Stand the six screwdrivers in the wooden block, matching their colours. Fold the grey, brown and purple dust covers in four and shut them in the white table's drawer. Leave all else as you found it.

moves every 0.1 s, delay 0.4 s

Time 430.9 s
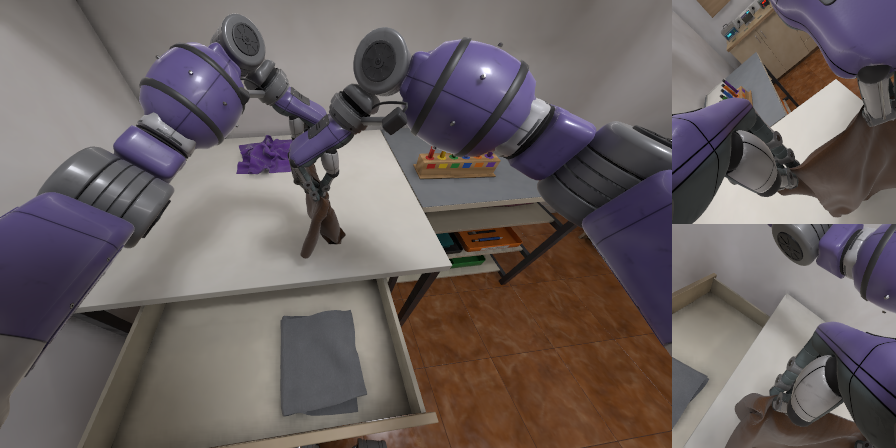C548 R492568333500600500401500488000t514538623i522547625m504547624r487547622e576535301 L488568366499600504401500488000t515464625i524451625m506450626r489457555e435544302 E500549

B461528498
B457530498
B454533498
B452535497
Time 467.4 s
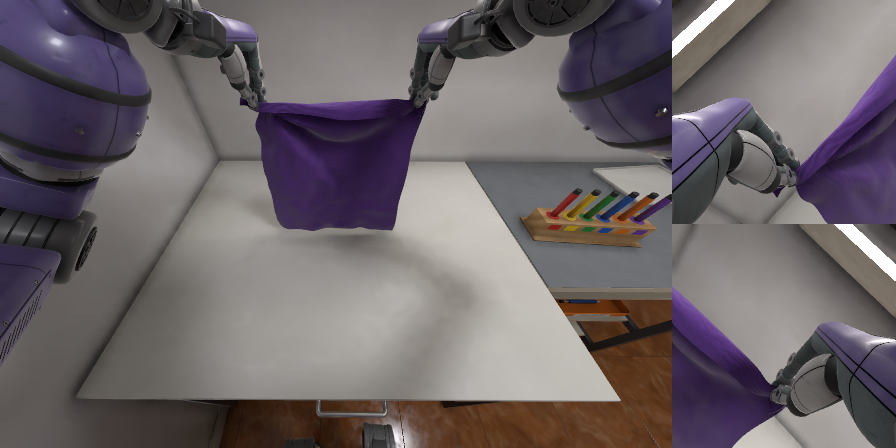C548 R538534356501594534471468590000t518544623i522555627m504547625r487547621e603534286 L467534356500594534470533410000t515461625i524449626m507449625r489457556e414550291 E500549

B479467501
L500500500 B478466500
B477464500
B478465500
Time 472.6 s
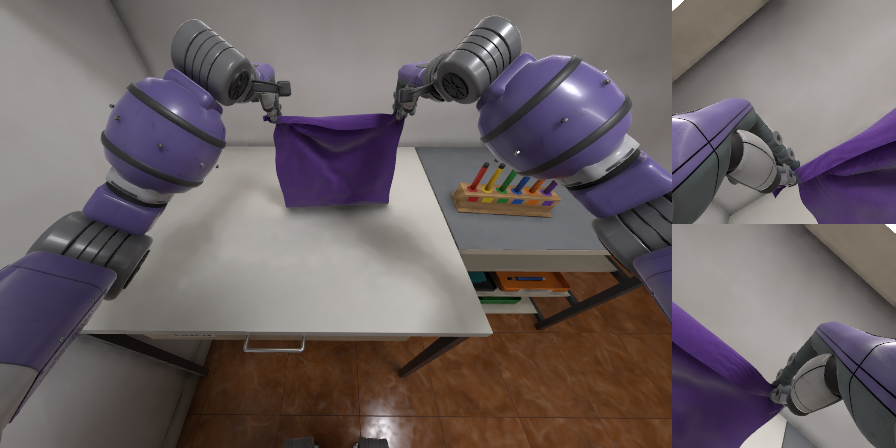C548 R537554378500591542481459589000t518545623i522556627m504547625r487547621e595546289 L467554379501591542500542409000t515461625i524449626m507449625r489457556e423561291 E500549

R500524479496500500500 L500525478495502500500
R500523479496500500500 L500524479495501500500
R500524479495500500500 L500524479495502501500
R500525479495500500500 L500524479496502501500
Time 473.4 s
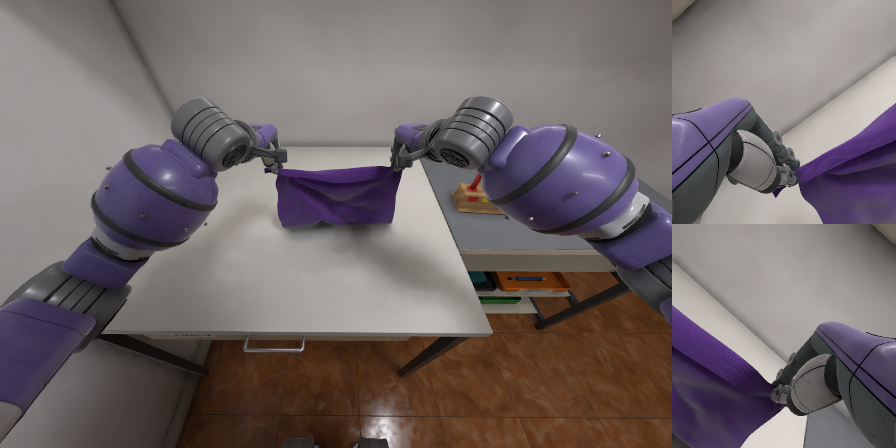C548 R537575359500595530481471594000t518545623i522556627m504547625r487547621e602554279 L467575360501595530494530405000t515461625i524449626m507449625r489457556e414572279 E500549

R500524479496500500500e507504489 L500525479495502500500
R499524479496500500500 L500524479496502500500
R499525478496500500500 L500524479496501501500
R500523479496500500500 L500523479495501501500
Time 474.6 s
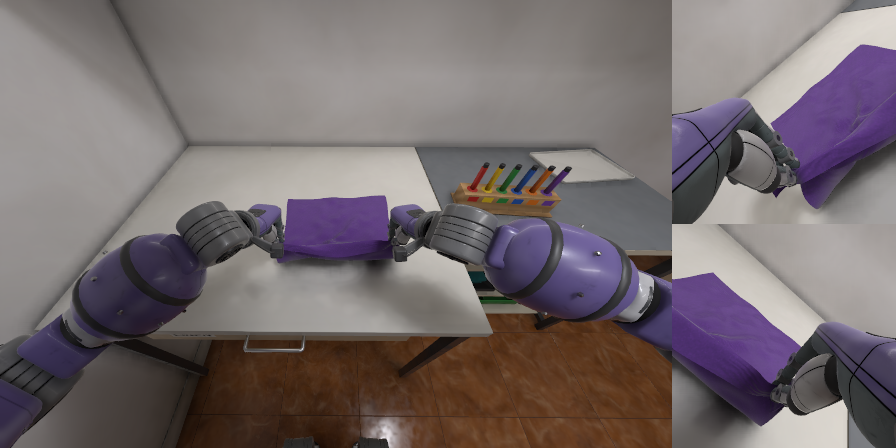C548 R537605329500599511482489598000t518546623i522556627m504547625r487547621e609564264 L467605329500599511487511402000t515461625i524449626m507449625r489457556e404580257 E500549

R500512470497500500500 L500512471496501500500
R499510469497500500500 L500509470496501500500m497522485
R499510472497500500500 L500510471497500500500
R500514476497500500500 L499514475497500500500
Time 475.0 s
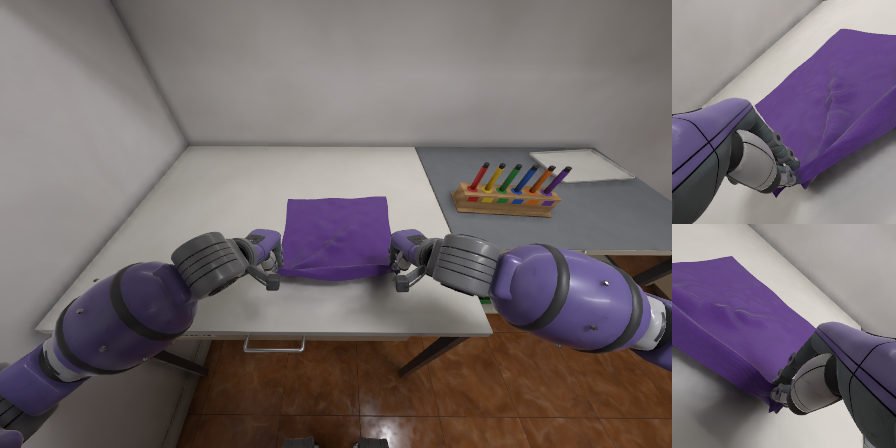C548 R537612317500600505482495598000t518546623i522557627m504546625r487547621e611564260 L467612317500600505485505401000t515461625i524449626m507449625r489457556e401581249 E500549

R500516491 L499517491
R500517504 L500517505
R500514510 L501513510
R500509509 L500508510e502501504
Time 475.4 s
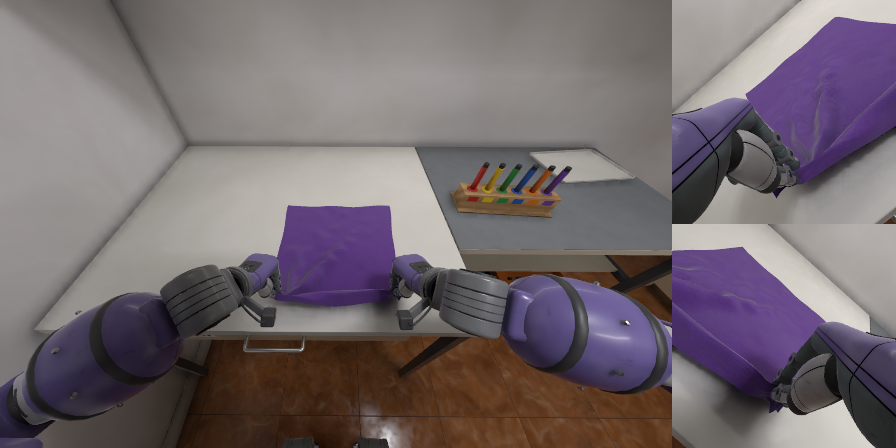C548 R537617305499600501482499598000t518546623i522557627m504546625r487547621e613566254 L467617305500600501484501401000t515461625i524449626m506449625r489457556e398581242 E500549

R500504505 L500504506e501499503
R500501502 Le500499501
hold
hold
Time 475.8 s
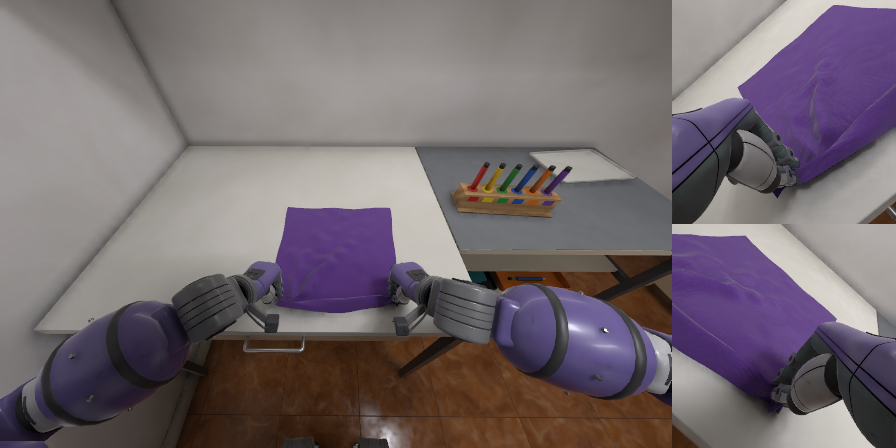C548 R536623307499600500482500598000t518546623i522557627m504546625r487547621e612568254 L467623308500600500484500401000t515461625i524449626m506449625r489457556e400582242 E500549

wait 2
R501500500497500500500 L500500500497500500500
R501499499492499500500 L500500499493500500500
R501498499489499500500 L500499499489500501500
R501497499487500499500 L500498499487500501500
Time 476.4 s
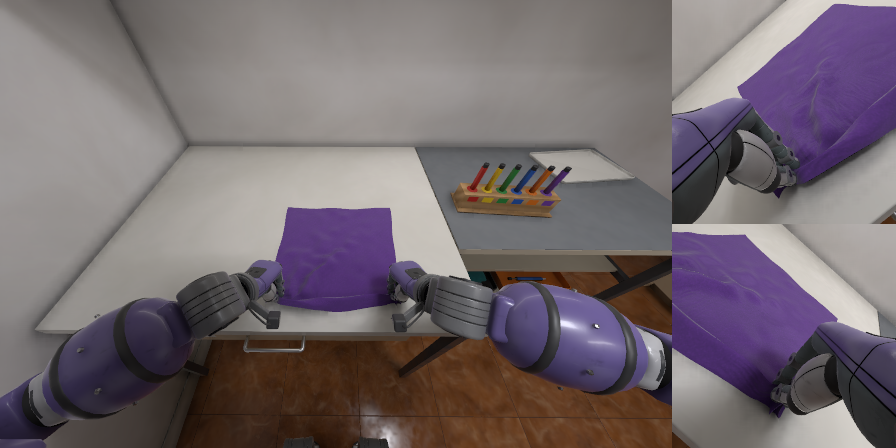C548 R536624308499600500482500598000t518546623i522557627m504546625r487547621e612568254 L467624308500600500484500401000t515461625i524449626m506449625r489457556e400582242 E500549

R500498498486500499500 L500498497486500500500
R500499495485500500500 L500499494485500500500
R500500490485500500500e498495510 L500500490486500500500
R500501487486500500500i496465482 L500502488486500500500
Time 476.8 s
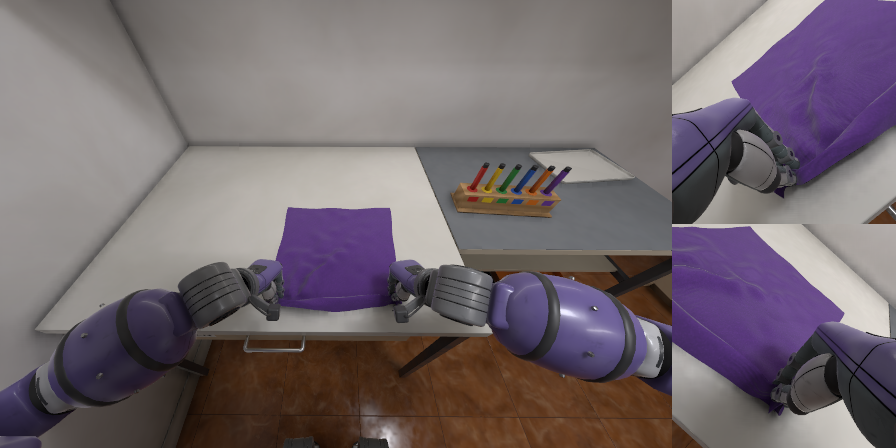C548 R537623307500599488481512597000t518547623i522557627m504546625r487547621e611567258 L467623307500599488484488402000t515461625i524449626m506449625r489457556e401582247 E500549

R500502487488500501500t503538474 L500502488488500500500
R500502489490500500500 L500502489490500500500
R500501492492500500500 L500502491492500500500
R499501494494500500500 L500501494494500500500
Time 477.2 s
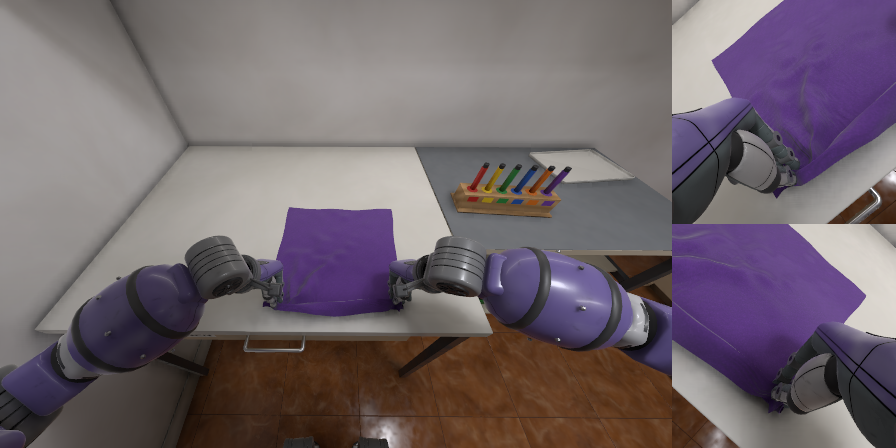C548 R537623303500594466481533592000t519547623i522558627m504545625r487547621e609565262 L467623303500594467484467407000t515461625i524449626m506449625r489457556e404582252 E500549

hold
hold
hold
hold
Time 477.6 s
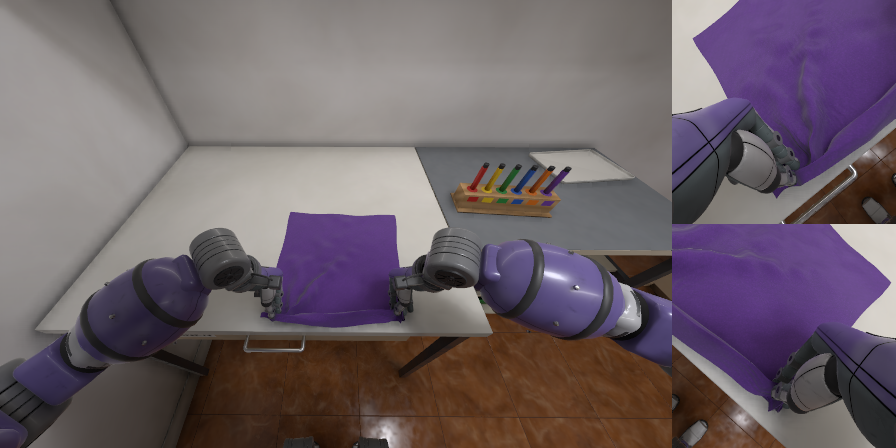C548 R537623298500588453481546587000t519548622i522558628m505544624r487547621e609565263 L467624298500589454484455412000t515461625i524449626m506449625r489457556e405582253 E500549

R501499500 L500499500
R501498500t503537475i496465482 L500498500t507453471
R500498500t500524486i497476489m500499497r499506501 Lt505466482i495514493m499512491r501501502
Rt497495499i499500498m499517502r499515501 Lt502495496i499494499m500492498r501503506
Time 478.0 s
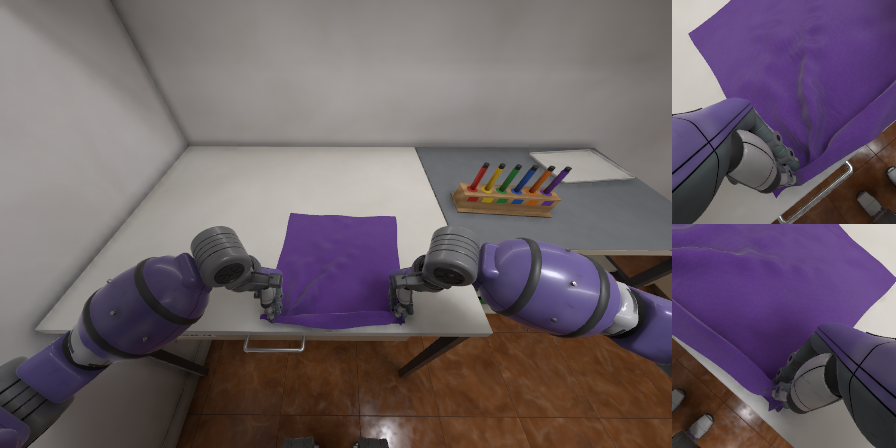C548 R537623297500588452481547586000t519548622i522558628m505544624r487547621e609565263 L467624298500588453484453413000t515461625i524449626m506449625r489457556e405582253 E500549

Rt496474502i499515499m499529503r499524501 Lt501518500i500481500m501479500r500502506
Rt495468502i499518498m500524501r500517500 Lt502523500i503478499m503477501r500502507
Rt497472502i499515498m501518499r502510499 Lt500523501i502481499m502483501r500501506
Rt499489501i500505499m500507499r501506499 Lt500510500i501492499m501494500
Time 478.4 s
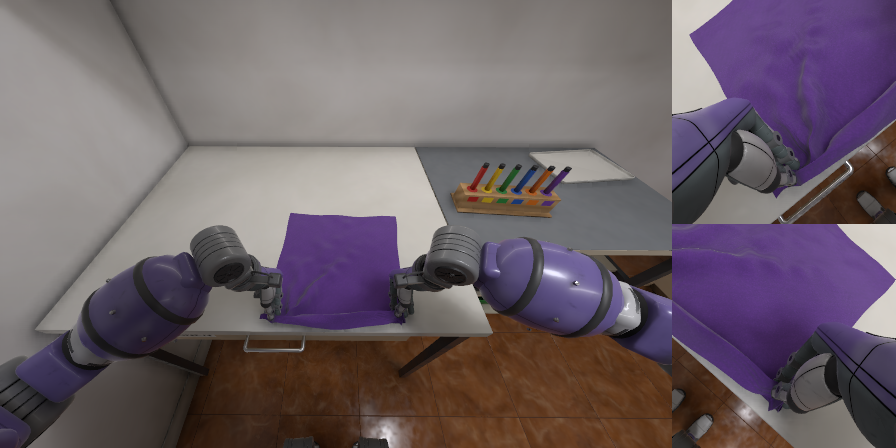C548 R537623297500588452481547586000t520549622i522560628m504545624r487550622e609565263 L467623298500588453484454413000t513460625i522447626m503448625r490457557e405582253 E500549

Rt500499500i500499499m500503500 Lt500502500i500499500
Ri500498500 Lt500499500
hold
Rr500501500
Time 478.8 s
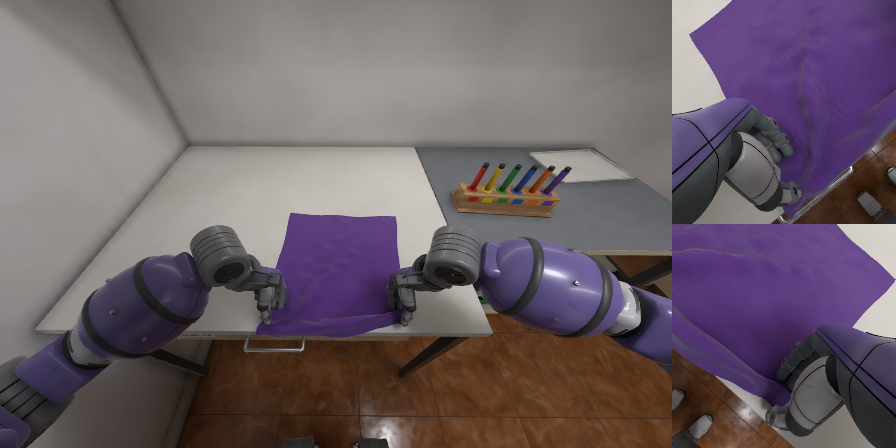C548 R537623297500588452481547586042t515518624i521576625m504574625r487571622e609565263 L467623298500588453484453413041t515481624i524425625m506425625r490460565e405582253 E500549

hold
hold
R500499500 L500499500
R501493502 L499493502m500500501
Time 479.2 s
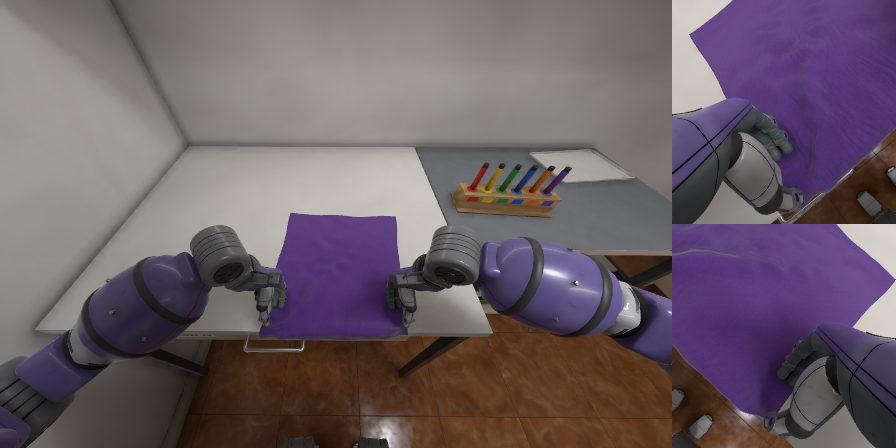C548 R537623297500588452481547586041t515519624i521574625m504575625r487574622e609565263 L467623298500588453484453413040t515481624i524426625m507425625r490460566e405582253 E500549

R502486505 L499486504
R502480508 L498480507m500501500
R502476510502501500500 L498477510502499501500
R502479513508503499500 L499480513507498501500
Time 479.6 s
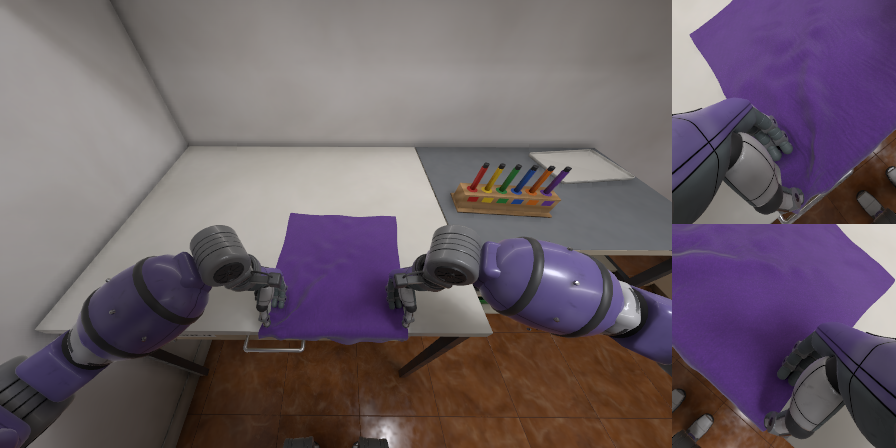C548 R537621298500588452481547586040t515519624i521574625m504575625r487575622e609565264 L467622298500588453484453413040t515481624i524426625m507425625r490460566e404582254 E500549

R501486515512505498500 L500485516511497501500
R501489517514506498500 L500487517513496501500
R500490517514505498500 L500489516514496502500
R500492514512505498500 L500491514512497502500
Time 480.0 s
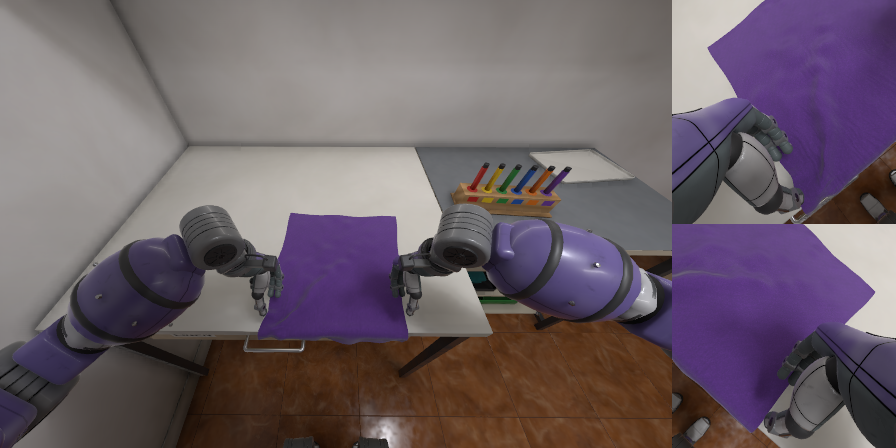C548 R538613302499590457483542589040t515519624i521574625m504575625r487575622e610562265 L466613303500590457486458410040t515481624i524426625m507426625r490460566e405580258 E500549

R501493512510504498500 L500493513511498501500
R501495508508503499500 L500495509508498501500
R500496506506502499500 L500496506506498501500
R500498503
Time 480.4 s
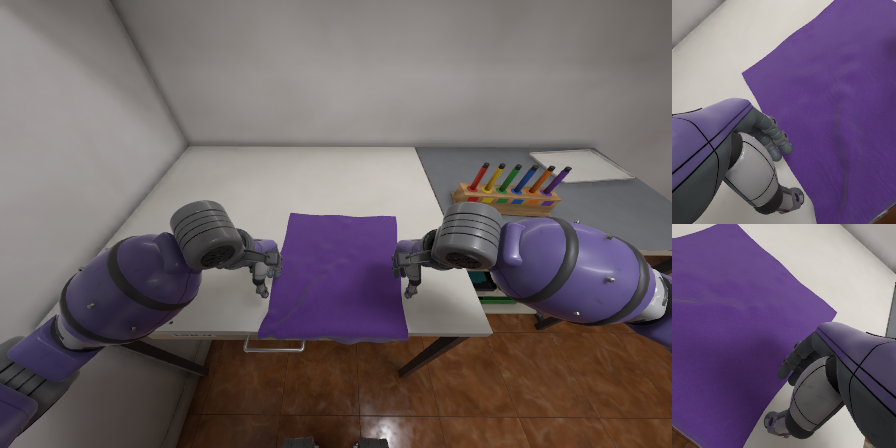C548 R538608310500597476492524597040t515519624i521574625m504575625r487575622e609562266 L466608310499597476492476403040t515481624i524426625m507426625r490460566e405580259 E500549

L500500501
hold
hold
R499504506502502500500e499500503 L501503506502500500500
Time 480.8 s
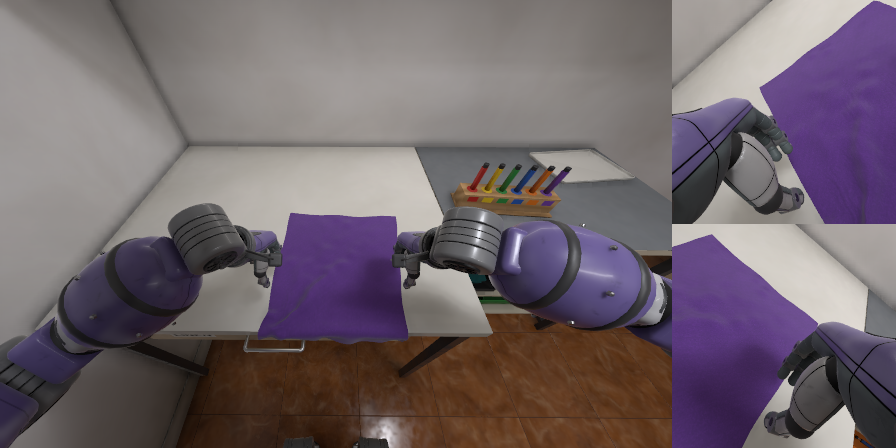C548 R538607313500599485495515599040t515519624i521574625m504575625r487575622e609562266 L466607314499599485495485401040t515481624i524426625m507426625r490460566e405580259 E500549

R498507512504503500500 L503507513504500499500
R497510517506504500500 L505510520505500499500e504502503
R496512520507504500500 L506511523506500500500
R496515521507504500500 L506512524507500499500
R497516520507504500500 L506514524507500499500
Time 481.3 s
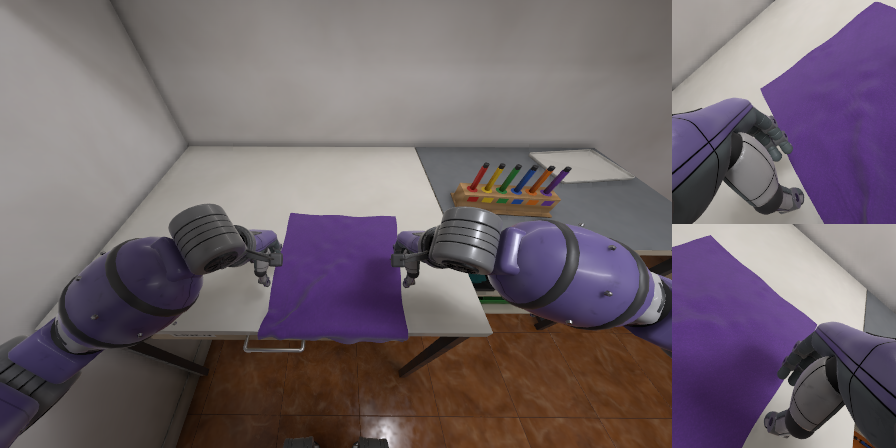C548 R538608315500599487497513599040t515519624i521574625m504575625r487575622e608562267 L466607316499599487495487401040t515481624i524426625m507426625r490460566e405580259 E500549

R498518516505503500500 L504518520505500500500
R499521513 L503521516504500500500
R500521509 L501522510
R499519504501500500500 L500521505
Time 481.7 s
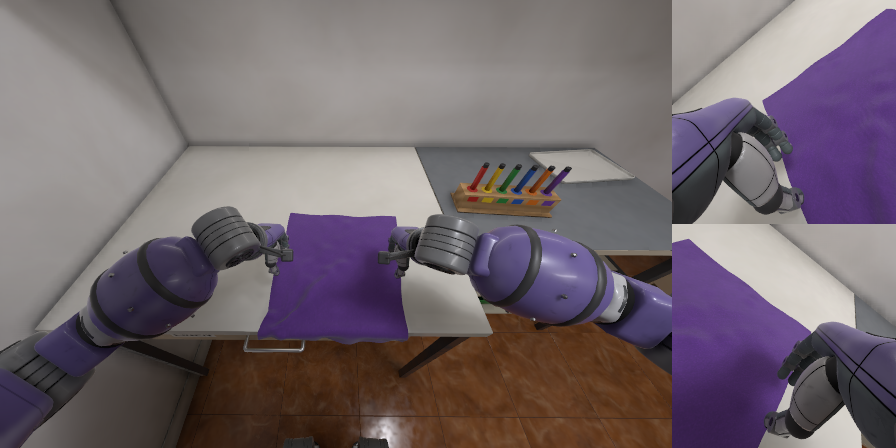C548 R536613324500600496503504600040t515519624i521574625m504575625r487575622e604567268 L469613326500600495495495400040t515481624i524426625m507426625r490460566e409582260 E500549

R499514501 L500516502
R500509500 L500511500
R501505500 L500505500
L500502500
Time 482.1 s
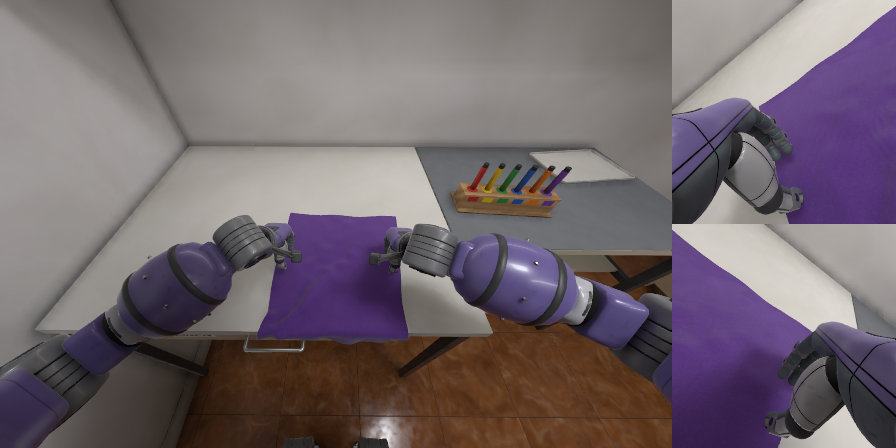C548 R536622329500600499505501600040t515519624i521574625m504575625r487575622e602571268 L470622332500600500495500400040t515481624i524426625m507426625r490460566e411585259 E500549

hold
R500500500
Lm500499500
R500501500 L500501500
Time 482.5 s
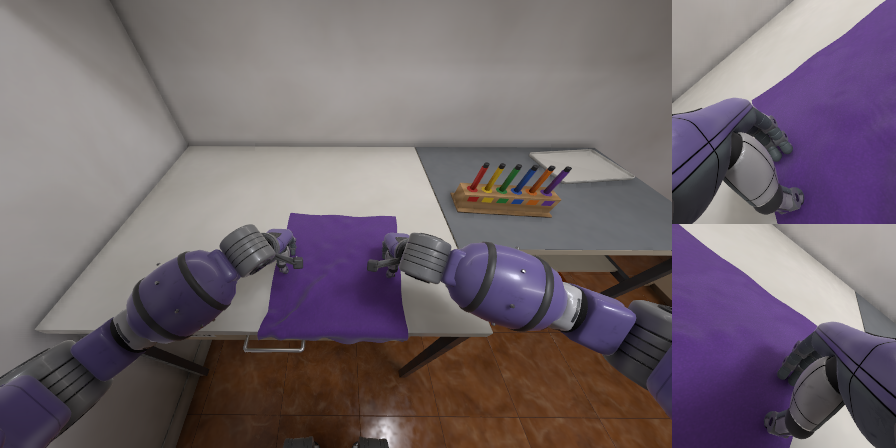C548 R536626330500600500505500600040t515519624i521574625m504575625r487575622e601572267 L470626333500600500495500400040t515481624i524426625m507426625r490460566e412586258 E500549

R500502500 L500502500
R500503500 L500503500
R500504500 L500504500
hold
Rt500502500i500498500m500498500r500497500 L500503500t500497500i500502500m500502500
R500503500t500504500i500496500m500496500r500495500 Lt500495500i500504500m500504500
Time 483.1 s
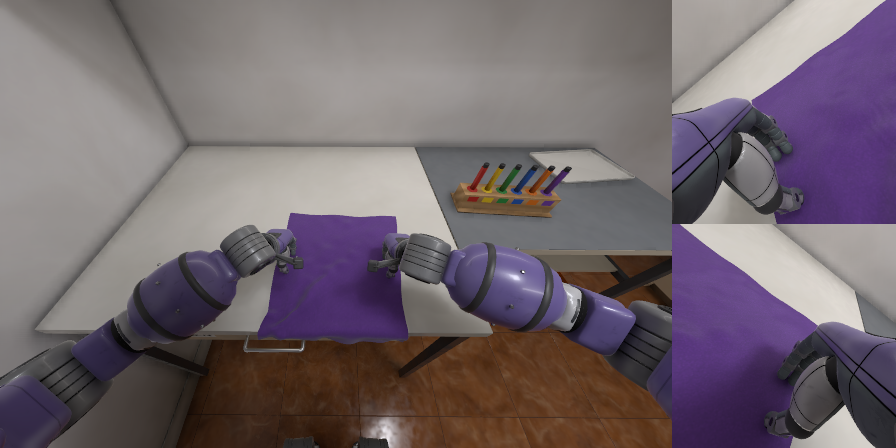C548 R536626330500600500505500600040t515519624i521574625m504575625r487575622e601572267 L470626333500600500495500400040t515481624i524426625m507426625r490460566e412586259 E500549

Rr500495500 Li500504500
Ri500496500m500496500r500495500 Li500504500m500504500
Rt500504500i500496500m500496500r500495500 Lt500496500i500504500m500504500
R500502500i500496500m500496500r500495500 Li500504500m500504500
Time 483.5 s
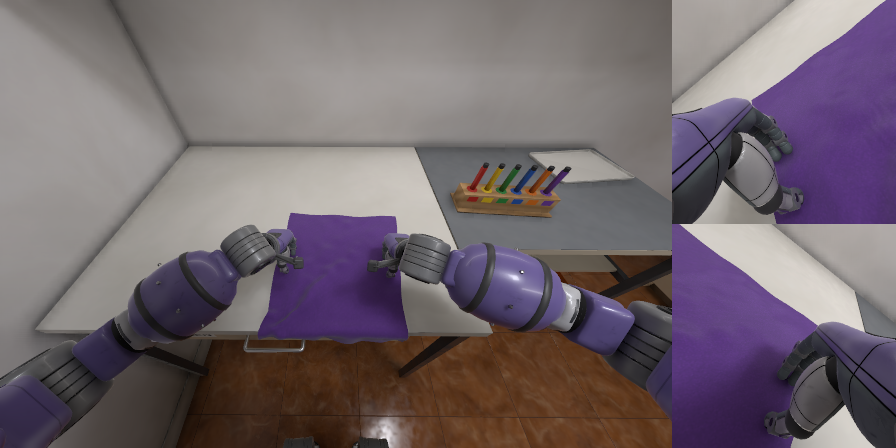C548 R536626330500600500505500600038t515520624i521573625m504573625r487573622e601572267 L470626333500600500495500400037t515480624i524427625m506428625r490460566e412586259 E500549

Ri500496500m500496500r500495500 Lt500496500i500504500m500504500
R500503500t500504500i500496500m500496500r500495500 Lt501495500i500504500m500504500
Ri500496500m500496500r500495500 L500502500i500504500m500504500
Rt501504500i500496500m500496500r500495500 Lt501495500i500505500m500504500
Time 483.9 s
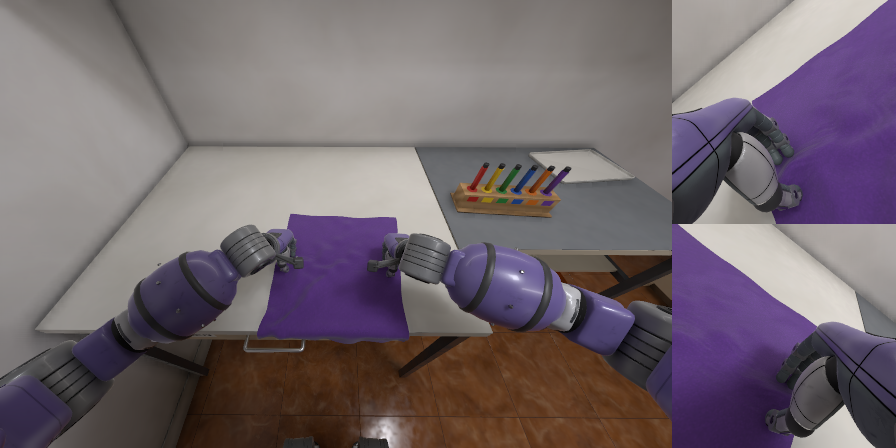C548 R536626330500600500505500600030t515523624i521568625m504568625r487566622e601572267 L470626333500600500495500400029t514477624i524432625m506433625r490460566e412586259 E500549

Rt501505500i500496500m500496500r500495500 L500503500t500495500i500505500m500504500
R501502500i500496500m500496500r500495500 Lt500495500i500505500m500504500
Rt500505500i500496500m500496500r500494500 Lt500495500i500505500m500504500
Rt500505500i500496500m500496500r500494500 Lt500495500i500505500m500504500
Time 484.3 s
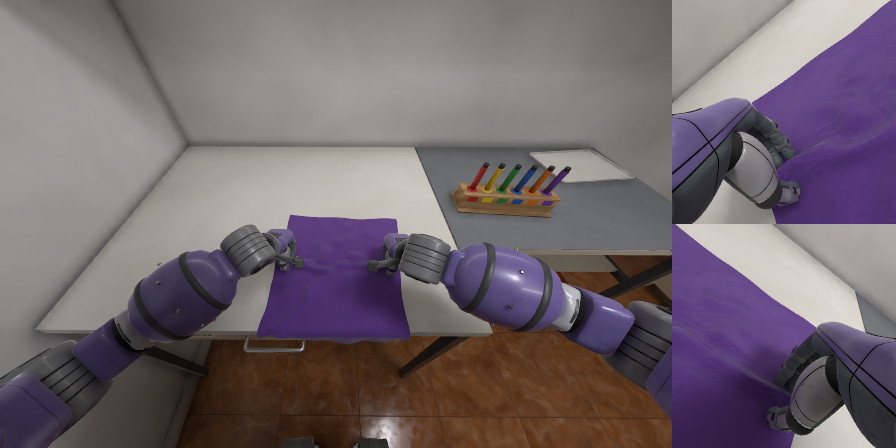C548 R536626330500600500505500600024t514525624i521563625m504563625r487560622e601572267 L470626333500600500495500400021t515473624i524437625m506437625r490460566e412586259 E500549

R500503501t500505500i500496500m500496500r500494500 Lt500495500i500505500m500504500
Rt500505500i500496500m500496500r500494500 Lt500494500i500505500m500504500
Rt500505500i500496500m500496500 Lt501494500i500506500m500504501
Rt500505500i500496500m500496500 Lt501494499i499506499m500505500
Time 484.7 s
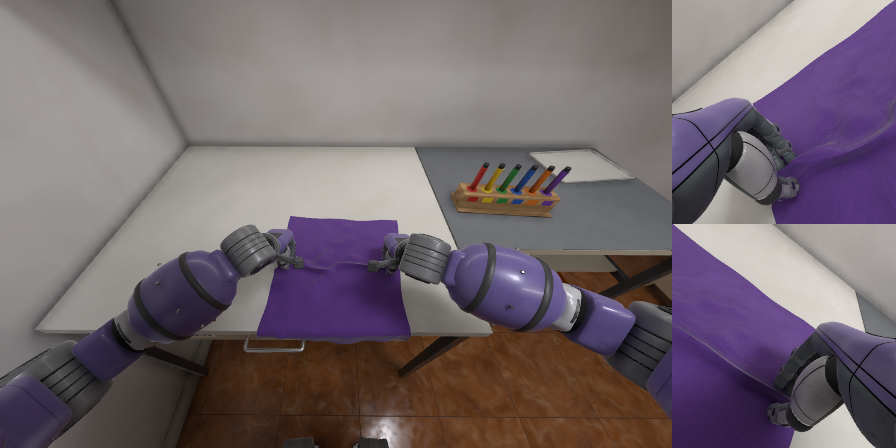C548 R536626330500600500505500600014t515530624i521558625m504558625r487553622e601572267 L470626333500600500495500400011t515468625i524443626m506442625r490460566e412586259 E500549

R500502500t500506500i500495500m500496500 L499503500t501493500i499507499m500505500
Rt500506500i500495500m500496500 Lt501497499m500506499
Rt501507500i500495499m500495500 Lt501489497i498506498m499505498r500500499
Rt501503500i500495499m500495500 L500503500t503470487i495514494m498514492r500500498
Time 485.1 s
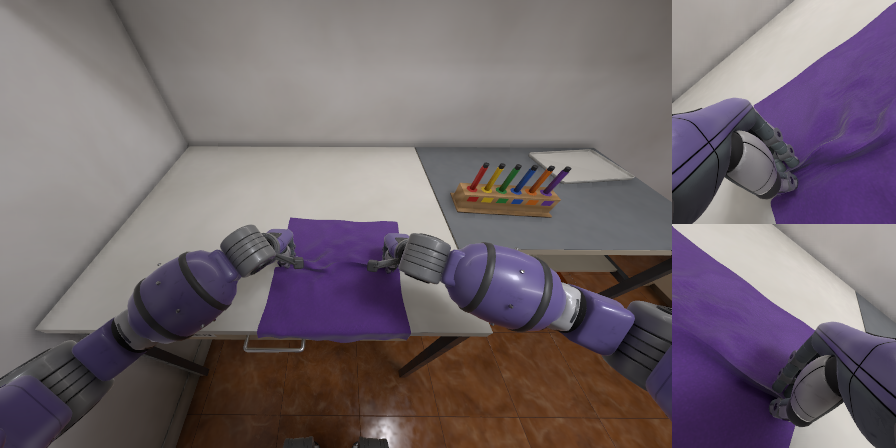C548 R536626330500600500505500600004t515534625i521553625m504553625r487548622e601572267 L470626333500600500495500400002t514464625i524448626m507447626r490460566e412586259 E500549

Rt502514496i499493497m500496498r500499500 Lt506455475i492521489m497520486r500500497
Rt504532486i498483492m501491495 Lt508452471i492524487m497522485r500500497
Rt507547474i497474486m501487492 L499503500r500500497
Rt508548470i497471484m501486492 Li492522488r500500497
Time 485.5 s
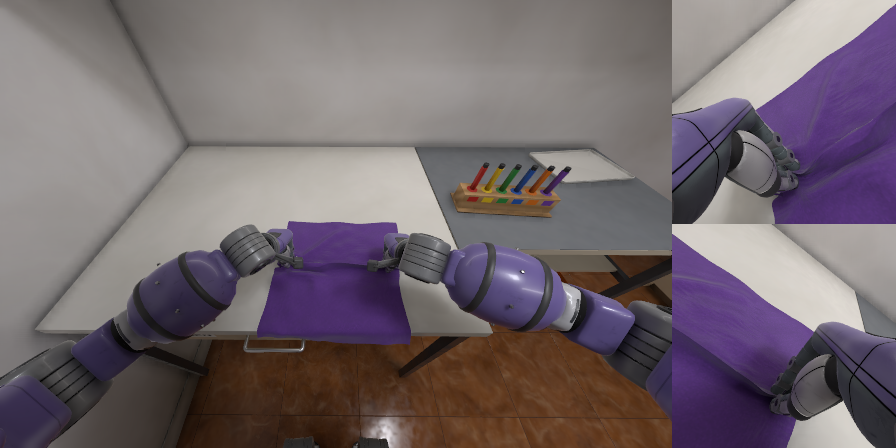C548 R536626330500600500505500600000t514535626i521550625m504550626r487548622e601572267 L470626333500600500495500400000t514463625i523451625m506450626r490460566e412586259 E500549

Lr500500497
Ri496472484 Lt508453471m497523485r500500497
Lr500499497
Rm500485491
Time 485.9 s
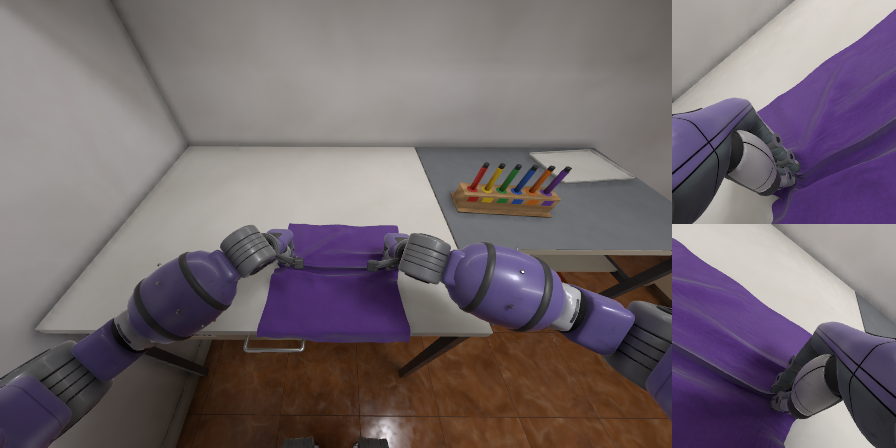C548 R536626330500600500505500600000t515539625i521549625m505550626r487547622e601572267 L470626333500600500495500400000t514461625i524453625m507450625r490460562e412586259 E500549

Lr500499498
Rt507547470 Lr500499498
hold
Lr500499499
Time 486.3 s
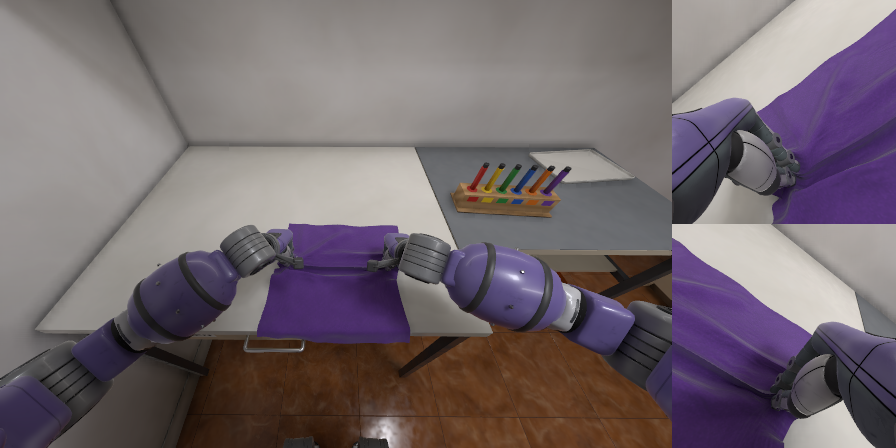C548 R536626330500600501505500600000t515539625i522549625m505550626r487547622e601572267 L470626333500600500495500400000t513461625i524453625m506450625r490459558e412586259 E500549

Lr500498499
R501502500
R500495501 L500496500
R499487502 L501488501
R499478504500500499500 L501478503500499500500
R499473504 L501473503
R499472505 L501472504
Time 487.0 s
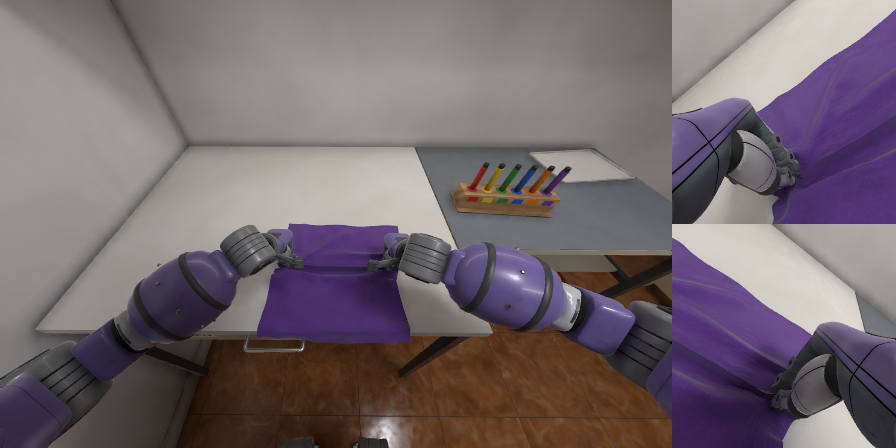C548 R536625330500600500505500600000t515539625i522549625m504550626r487547622e601572267 L470625333500600500495500400000t513461625i524453625m506450625r490457555e412586259 E500549

R499471506501499500500 L501471505501499500500
R499471506 L501472505
R500471506501499500500e502487510 L500472505501499500500
R500472506502499500500 L499472505502498500500
